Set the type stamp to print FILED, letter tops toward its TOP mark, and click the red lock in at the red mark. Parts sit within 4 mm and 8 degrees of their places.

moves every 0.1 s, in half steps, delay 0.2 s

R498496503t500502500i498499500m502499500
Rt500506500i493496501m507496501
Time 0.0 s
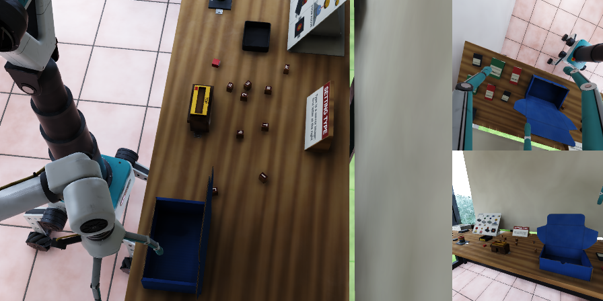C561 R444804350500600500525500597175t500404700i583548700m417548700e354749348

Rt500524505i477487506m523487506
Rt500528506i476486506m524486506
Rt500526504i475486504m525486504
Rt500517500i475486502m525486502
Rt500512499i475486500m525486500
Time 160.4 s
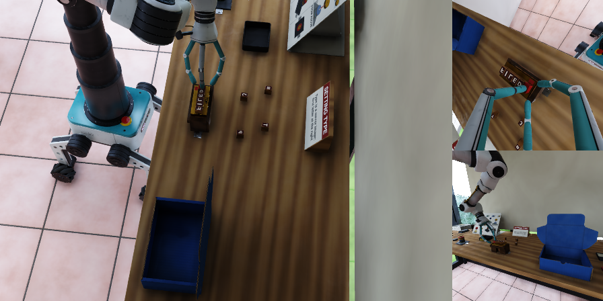C561 R485868514497588453508547588035t500491700i527516700m473516700e463753475

Rt500515498
Rt500512500
R496544499t500509502
R495546496t500509502
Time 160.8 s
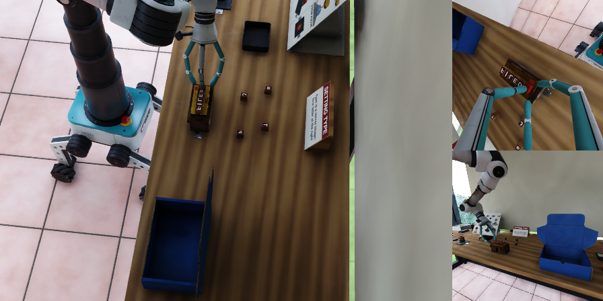C561 R485868514497588453508547588035t500491699i527516700m473516700e463753475

R495548494
Rt500515499
R494548488t500519496
Rt500523493
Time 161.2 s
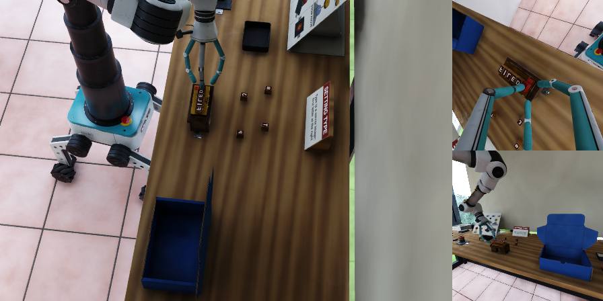C561 R485868515497588453508547588039t500485703i527516700m473516700e464754476

Rt500526491
Rt500525490
Rt500524491
Rt500521493
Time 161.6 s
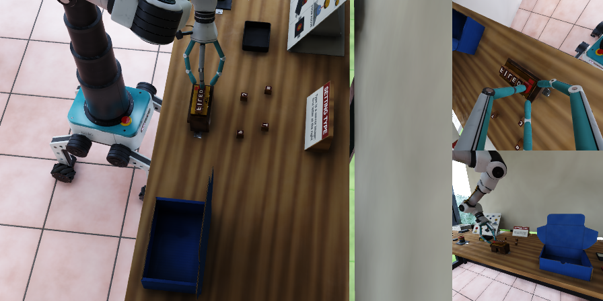C561 R485868514497588452508548587036t500489700i527516700m473516700e464754476

Rt500515498
Rt500509502
Rt500508503
Rt500508503
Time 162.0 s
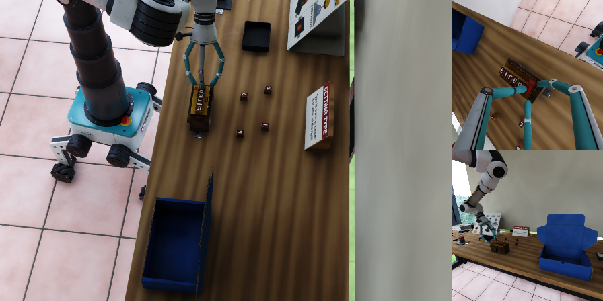C561 R485868514497588453508547588036t500490698i527516700m473516700e463754475

Rt500508503
R494546491t500510502
Rt500514499
R494546488t500520495
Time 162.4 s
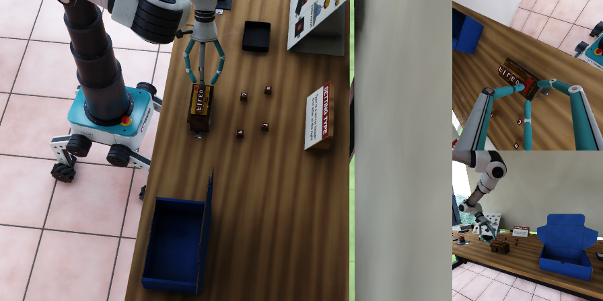C561 R485868515497588453508547588039t500484703i527516700m473516700e464754476

Rt500526491
R493546490t500526491
Rt500525490
R494544498
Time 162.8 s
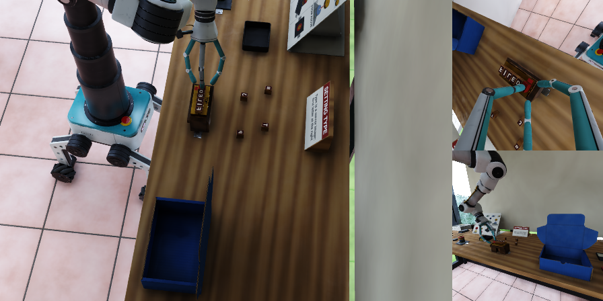C561 R485868515497588452508548587038t500487701i527516700m473516700e464754476

Rt500520494
Rt500515498
Rt500509502
Rt500508503
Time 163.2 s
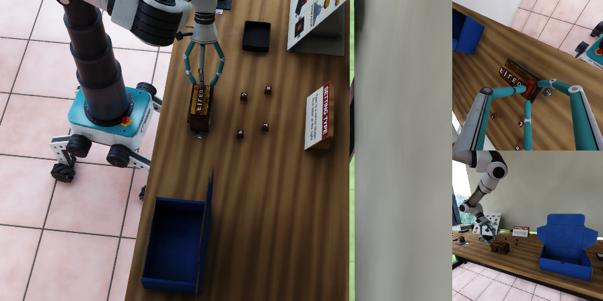C561 R485869514497588453508547588036t500489698i527516700m473516700e464754476

Rt500508503
Rt500509502
Rt500514500
Rt500519496
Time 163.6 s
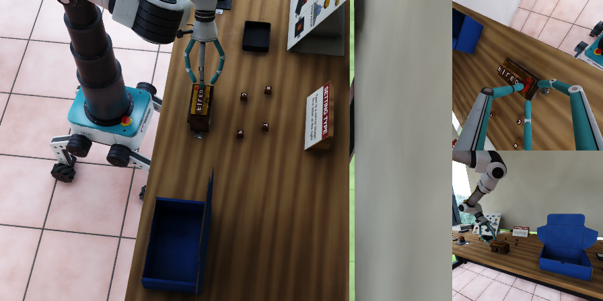C561 R485868516497588453508547588041t500482703i527516700m473516700e464754477

R493540485t500524493
R495534484t500526491
R495524486t500526491
R494516491t500525490
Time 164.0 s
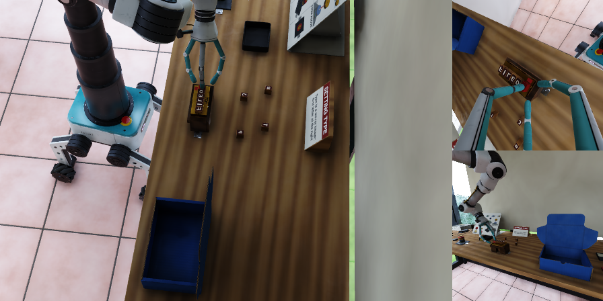C561 R485868515497588452508548587038t500486701i527516700m473516700e464754477

R497508498t500522492
R496502505t500517496
R497496508t500512500i499498500
R497494510t500508502i499499500
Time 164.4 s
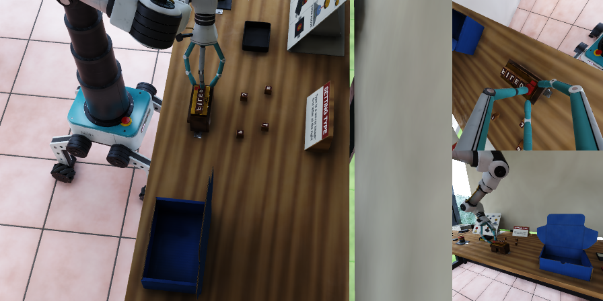C561 R485868512496589454508546589032t500496697i528517700m473516700e462753474

R497492508t500504503
R497488508t500500501
R496488505t500494500
Rt500492498
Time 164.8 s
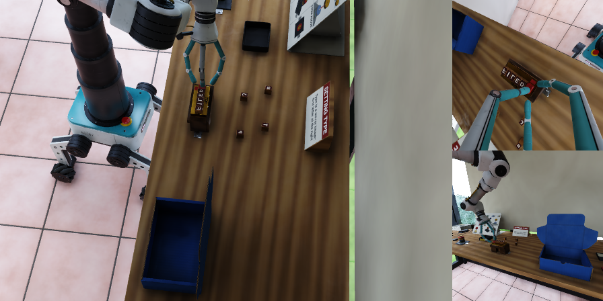C561 R485866513496590456508544589029t500500701i527515700m473516700e462752473

Rt500496499
hold
Rt500501500
hold
Rt500515494i490495500m509494500
